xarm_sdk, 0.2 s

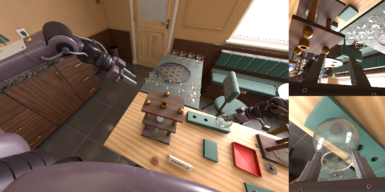R 557 -495 147, 26 22 -94, -64 77 0, 52. L 480 140 443, 24 -66 -71, 94 34 0, 40. Base. Head 11 49. Camera 132 14 746, 64 13 -76, 19 -98 0
right.set_servo_cartesian([556.9, -494.6, 147.0, 179.8, 20.2, -140.0])
right.set_gripper_position(402)
left.set_servo_cartesian([480.0, 139.5, 443.5, -179.9, 44.8, 109.9])
left.set_gripper_position(306)
base.move(0.0, 0.0, 0.0)
head.move(11.2, 48.9)

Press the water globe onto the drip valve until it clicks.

right.set_servo_cartesian([557.1, -494.7, 158.6, 179.9, 20.3, -140.0])
right.set_gripper_position(326)
left.set_servo_cartesian([480.2, 139.5, 443.4, -179.9, 44.9, 110.0])
base.move(-0.1, -0.1, 0.0)
